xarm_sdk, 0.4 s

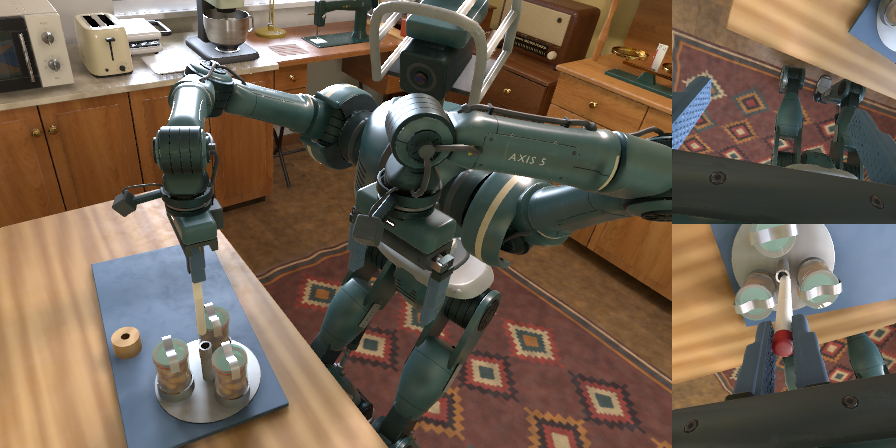R 509 -47 271, 0 0 -100, -26 -97 0, 14. L 398 242 385, 0 0 -100, 0 -100 0, 110. Base. Camera 798 526 818, -58 -57 -58, -73 68 7
right.set_servo_cartesian([508.6, -47.3, 271.5, -179.9, 0.1, -15.0])
right.set_gripper_position(112)
left.set_servo_cartesian([398.2, 241.8, 384.7, -180.0, 0.0, 0.1])
left.set_gripper_position(850)
base.move(0.0, 0.0, 0.0)

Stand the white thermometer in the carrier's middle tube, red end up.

right.set_servo_cartesian([508.7, -44.6, 256.8, -179.8, 0.1, -15.0])
right.set_gripper_position(76)
left.set_servo_cartesian([398.2, 241.8, 384.6, -180.0, 0.0, 0.1])
base.move(0.1, 0.1, 0.0)
